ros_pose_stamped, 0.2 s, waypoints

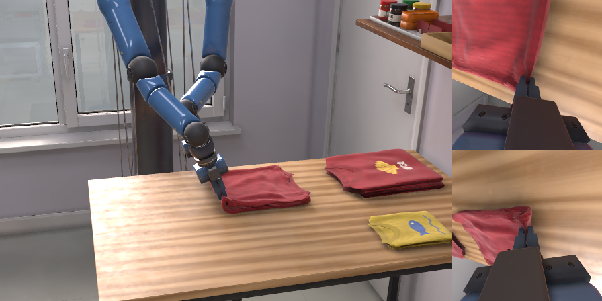R 592 -25 56, 6 35 -94, -17 -92 -35, 7. L 411 8 57, 14 29 -95, -17 -94 -31, 7. Base. Camera 2166 -787 944, -83 41 -39, 44 90 1
right_pose: {position: {x: 0.5921, y: -0.0255, z: 0.0560}, orientation: {x: -0.980, y: 0.087, z: -0.013, w: 0.178}}
right_gripper: {position: 0.0067}
left_pose: {position: {x: 0.4106, y: 0.0077, z: 0.0569}, orientation: {x: -0.982, y: 0.096, z: -0.055, w: 0.152}}
left_gripper: {position: 0.0068}
base: {forward: 0.0000, left: 0.0000, turn_left: 0.000}

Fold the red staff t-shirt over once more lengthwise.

right_pose: {position: {x: 0.5930, y: -0.0196, z: 0.0713}, orientation: {x: -0.977, y: 0.088, z: -0.013, w: 0.195}}
right_gripper: {position: 0.0045}
left_pose: {position: {x: 0.4122, y: 0.0134, z: 0.0715}, orientation: {x: -0.980, y: 0.101, z: -0.055, w: 0.164}}
left_gripper: {position: 0.0045}
base: {forward: 0.0000, left: -0.0002, turn_left: 0.000}
